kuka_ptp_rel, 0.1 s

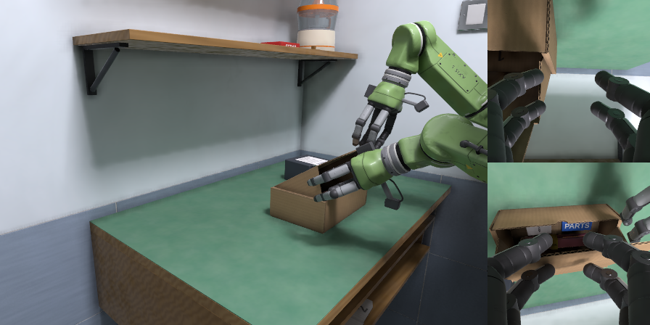R joints -24 -23 57 99 122 153 51, 420 -17 200, 24 21 -95, -7 98 20, 30, tips 18 -23 146, 18 22 146, -18 23 146, -18 -23 147. L joints -23 -42 17 125 134 55 112, 439 148 127, 86 4 -51, -5 100 0, 50, tips 18 33 147, 18 -33 147, -18 -33 147, -18 33 147. Torso joints 697. Base. Camera 97 794 366, 65 -72 -26, -74 -67 1

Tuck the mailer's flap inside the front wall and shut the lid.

R: PTP_REL {A1 -0.05, A2 0.04, A3 0.00, A4 -0.05, A5 -0.03, A6 0.01, A7 0.03}
R: GRIP(29.9)
L: PTP_REL {A1 6.09, A2 1.17, A3 3.96, A4 -1.03, A5 3.61, A6 9.95, A7 -11.19}
L: GRIP(82.0)
L: SET_thumb({thumb_x -0.2, thumb_y 5.6, thumb_z 0.0})
L: SET_index({index_x 0.0, index_y -5.3, index_z 0.2})
L: SET_middle({middle_x 0.0, middle_y -5.6, middle_z 0.0})
L: SET_ring({ring_x 0.0, ring_y 6.1, ring_z 0.3})
